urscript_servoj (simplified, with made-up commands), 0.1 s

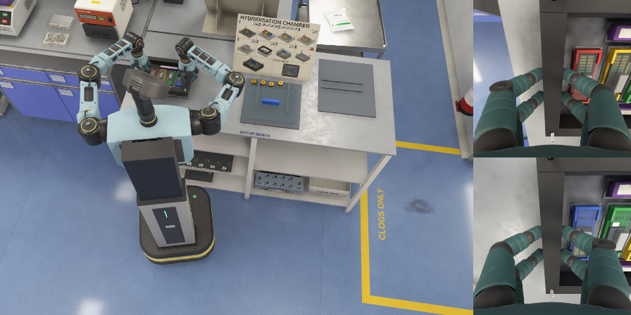R joints 72 34 -69 86 -106 99 153, 529 -162 53, 0 -1 -100, 26 97 -1, 18, tips 19 -17 130, 19 17 130, -19 17 130, -19 -17 131. L joints 93 11 -102 54 -80 82 -63, 592 76 52, 0 -1 -100, -26 -97 1, 18, tips 19 17 131, 19 -16 131, -19 -16 131, -19 18 131. Torso joints 663. Base. Camera -847 -199 1660, 48 -8 -88, -12 -99 3
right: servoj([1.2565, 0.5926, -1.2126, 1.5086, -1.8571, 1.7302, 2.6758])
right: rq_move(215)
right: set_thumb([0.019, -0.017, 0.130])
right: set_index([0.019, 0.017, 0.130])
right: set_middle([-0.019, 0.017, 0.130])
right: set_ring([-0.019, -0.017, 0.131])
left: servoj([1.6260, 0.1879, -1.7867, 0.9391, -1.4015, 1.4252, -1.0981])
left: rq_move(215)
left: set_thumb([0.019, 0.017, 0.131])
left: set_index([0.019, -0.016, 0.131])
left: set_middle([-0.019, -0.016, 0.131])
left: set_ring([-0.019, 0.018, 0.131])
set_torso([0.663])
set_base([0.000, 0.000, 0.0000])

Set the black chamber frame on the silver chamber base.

right: servoj([1.2470, 0.5933, -1.2176, 1.5083, -1.8645, 1.7185, 2.6753])
right: rq_move(248)
right: set_thumb([0.019, 0.001, 0.123])
right: set_index([0.019, -0.010, 0.116])
right: set_middle([-0.019, -0.010, 0.117])
right: set_ring([-0.019, 0.009, 0.117])
left: servoj([1.6164, 0.1877, -1.7900, 0.9416, -1.4057, 1.4137, -1.0950])
left: rq_move(248)
left: set_thumb([0.019, -0.002, 0.124])
left: set_index([0.019, 0.013, 0.115])
left: set_middle([-0.019, 0.011, 0.116])
left: set_ring([-0.019, -0.010, 0.117])
set_base([0.000, 0.000, 0.0003])
